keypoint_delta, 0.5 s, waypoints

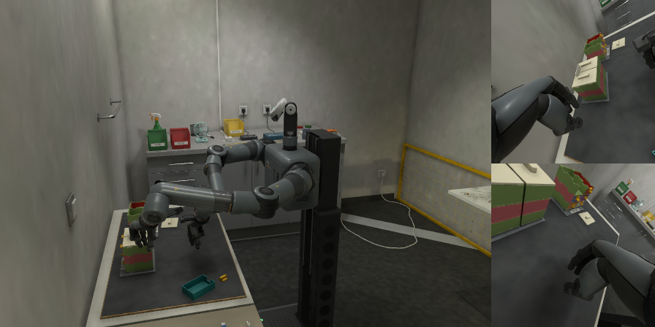R -214 777 1403, 5 99 -9, -42 10 90, 26, tips 17 26 123, 25 68 125, 6 68 124, -13 40 66. L -352 652 1172, -5 99 10, 72 11 -69, 18, tips 17 -29 123, 25 -64 125, 6 -64 125, -13 -40 67. Base. Camera 1681, 0 29 96, 100 1 0

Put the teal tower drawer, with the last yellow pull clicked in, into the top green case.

R501500500498500504501500496t500500500i500500499m500500500r500501499 L500500500504500498497499504t500500500i500500500m500500500r500500500 B500500652
